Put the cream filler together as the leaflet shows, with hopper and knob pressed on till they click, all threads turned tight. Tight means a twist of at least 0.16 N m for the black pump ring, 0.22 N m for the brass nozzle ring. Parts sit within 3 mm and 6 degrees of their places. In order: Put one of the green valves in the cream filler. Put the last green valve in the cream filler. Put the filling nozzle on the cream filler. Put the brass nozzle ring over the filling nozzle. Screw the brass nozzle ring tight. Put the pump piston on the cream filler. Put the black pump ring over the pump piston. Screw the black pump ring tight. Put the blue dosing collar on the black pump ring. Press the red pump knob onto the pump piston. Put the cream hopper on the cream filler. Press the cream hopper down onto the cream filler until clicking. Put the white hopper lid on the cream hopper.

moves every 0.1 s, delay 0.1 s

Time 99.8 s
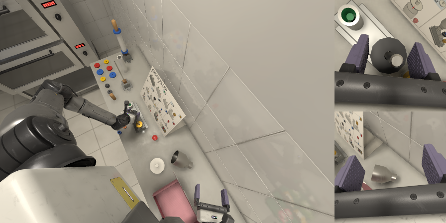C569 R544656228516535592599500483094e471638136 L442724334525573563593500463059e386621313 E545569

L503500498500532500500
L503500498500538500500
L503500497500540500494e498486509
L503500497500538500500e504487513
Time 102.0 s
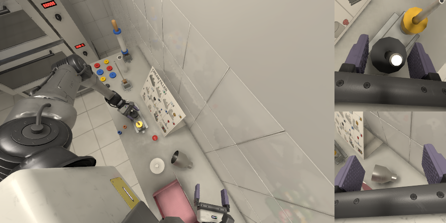C569 R544656228516535592599500483094e471638136 L443724330560573467452500412064e407609334 E545569

L501500501501490500500
L501500502501478500500
L500500502500470500500
L501500503500467500500
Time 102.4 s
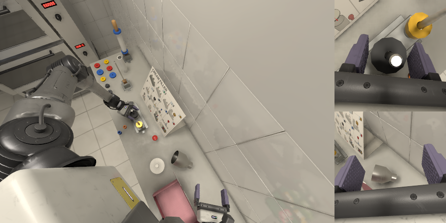C569 R544656228516535592599500483094e471638136 L443724331565574480471500404064e403609333 E545569

L501500504500465500500
L499500504500465500500
L499500503500465500500
L500500503500466499500e476511475
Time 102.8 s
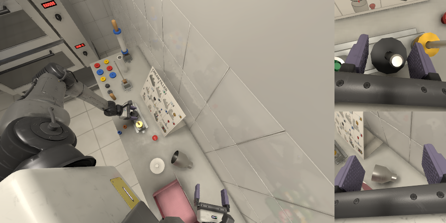C569 R544656228516535592599500483094e471638136 L443724332566574514520500402064e391611325 E545569

L499500504500466499500e480513474
L497499504501464500500e489512481
L498499505501461500500
L497501504500460500487
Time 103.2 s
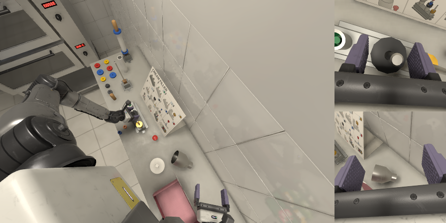C569 R544656228516535592599500483094e471638136 L443724334551573545566500425064e383616316 E545569

L496501502499463500500
L496501500500470501500
L499500500500492501500
L501500500500515500500
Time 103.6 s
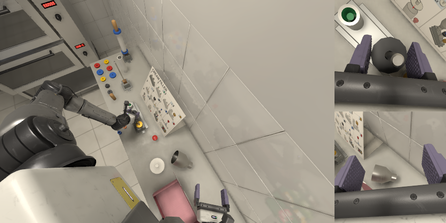C569 R544656228516535592599500483094e471638136 L442724334527573563592500461055e385622312 E545569

L503500499500531500500
L504500499500538500494
L504500498500540500500
L503500498500538500500e503488513
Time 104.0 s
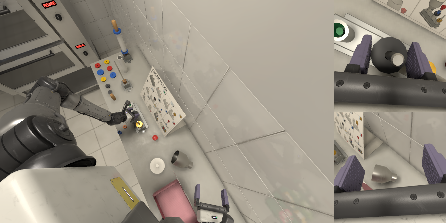C569 R544656228516535592599500483094e471638136 L442724334546573550573500432055e384618314 E545569

L503500497500535500500e512488520
L502500497500534500500e519488524
L502500497500534501500e525489526
L502500497500534501500
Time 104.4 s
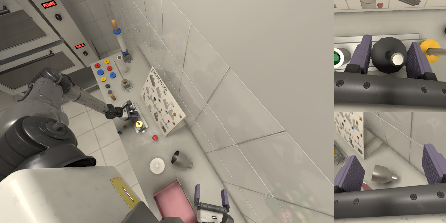C569 R544656228516535592599500483094e471638136 L443724332566573517524500403055e387613321 E545569

L501500496500534500500
L500500496500535500500
L500500496500534500500
L499500496501532500510
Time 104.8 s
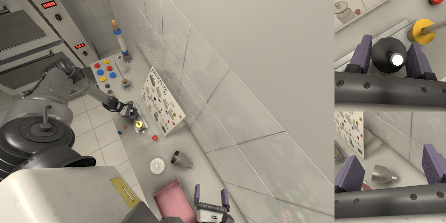C569 R544656228516535592599500483094e471638136 L443724331566573483476500403055e398610330 E545569

L499500497501522500508
hold
L500500499500503500500
hold
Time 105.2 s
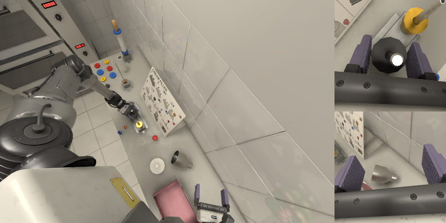C569 R544656228516535592599500483094e471638136 L443724330560573467452500412060e406610334 E545569

hold
hold
L499501501501491500500
L500501502501479500500
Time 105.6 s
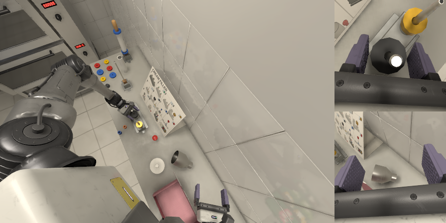C569 R544656228516535592599500483094e471638136 L443724330560573468453500412063e406610334 E545569

L500500502500470500500
L501499504500466500500
L501499504500465500500e473503483
L499500504500465500500e475505482
